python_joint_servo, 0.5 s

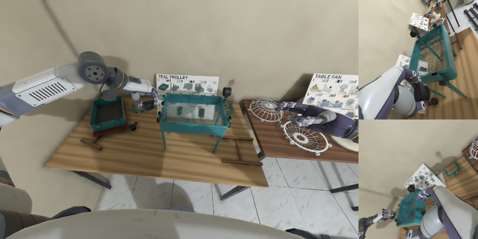R joints -26 61 40 114 132 -58 47, 425 -329 401, 0 100 0, 94 0 -34, 79, tips 15 0 124, 24 93 125, 6 94 126, -10 40 66, -22 39 60. L joints 86 63 -77 118 93 -57 -9, 502 170 333, 14 -3 -99, -47 88 -10, 33, tips 14 -22 124, 25 -69 126, 5 -71 125, -10 -43 56, -22 -42 51. Torso joints 690. Base. Head 5 49. Camera 128 6 679, 65 5 -76, 8 -100 0
right.servo_j([-0.454, 1.062, 0.690, 1.988, 2.299, -1.020, 0.824])
right.gripper.move(0.079)
right.move_thumb(0.015, 0.000, 0.124)
right.move_index(0.024, 0.093, 0.125)
right.move_middle(0.006, 0.094, 0.126)
right.move_ring(-0.010, 0.040, 0.066)
right.move_little(-0.022, 0.039, 0.060)
left.servo_j([1.502, 1.107, -1.336, 2.061, 1.617, -0.990, -0.150])
left.gripper.move(0.033)
left.move_thumb(0.014, -0.022, 0.124)
left.move_index(0.025, -0.069, 0.126)
left.move_middle(0.005, -0.071, 0.125)
left.move_ring(-0.010, -0.043, 0.056)
left.move_little(-0.022, -0.042, 0.051)
torso.move(0.690)
base.move(0.000, 0.000, 0.000)
head.move(0.082, 0.859)

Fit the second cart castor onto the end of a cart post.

right.servo_j([-0.455, 1.060, 0.690, 1.988, 2.299, -1.020, 0.822])
right.move_thumb(0.015, -0.001, 0.124)
right.move_index(0.024, 0.094, 0.125)
right.move_little(-0.021, 0.039, 0.060)
left.servo_j([1.597, 0.940, -1.303, 2.056, 1.458, -1.061, 0.411])
left.gripper.move(0.019)
left.move_thumb(0.019, -0.059, 0.111)
left.move_index(0.022, -0.049, 0.119)
left.move_middle(0.005, -0.054, 0.119)
left.move_little(-0.021, -0.041, 0.051)
head.move(0.083, 0.859)
